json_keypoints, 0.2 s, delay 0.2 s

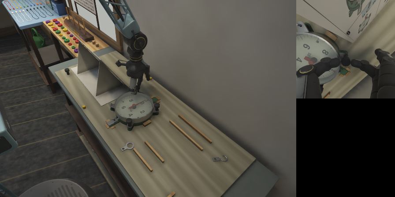R 710 49 75, 4 2 -100, 83 56 4, 28, tips 0 -27 159, 30 95 176, 0 24 160, -30 95 177. Camera 268 -573 722, 46 56 -69, 78 -63 1
{"arm": {"points": [706.2, 46.1, 195.1, 690.4, 35.4, 74.2, 730.4, 62.5, 76.2], "thumb": [0.0, -27.4, 158.9], "index": [30.3, 94.9, 176.3], "middle": [0.0, 24.2, 160.4], "ring": [-30.3, 94.5, 176.5]}}

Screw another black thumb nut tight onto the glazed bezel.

{"arm": {"points": [699.7, 39.0, 194.9, 688.2, 31.0, 74.2, 719.8, 52.4, 75.8], "thumb": [0.0, -27.5, 157.9], "index": [30.3, 110.1, 168.0], "middle": [0.0, 24.0, 160.4], "ring": [-30.3, 110.3, 167.7]}}
